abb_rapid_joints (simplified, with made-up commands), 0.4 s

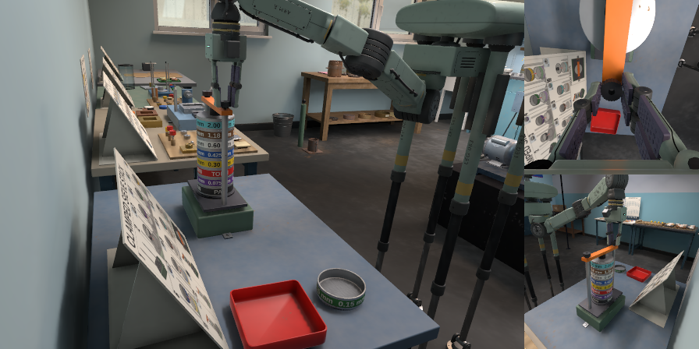R joints -28 115 87 47 74 109 62, 857 19 368, 0 0 -100, -100 -8 0, 26. Torso joints 617. Base. Camera 1114 874 525, -36 -86 -37, -93 37 5
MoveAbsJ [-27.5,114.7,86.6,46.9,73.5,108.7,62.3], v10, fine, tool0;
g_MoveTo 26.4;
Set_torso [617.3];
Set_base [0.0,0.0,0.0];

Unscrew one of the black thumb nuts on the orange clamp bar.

MoveAbsJ [-27.4,117.0,91.3,46.5,69.1,107.2,11.6], v50, fine, tool0;
g_MoveTo 22.8;
Set_torso [616.3];
Set_base [-0.1,0.0,0.0];
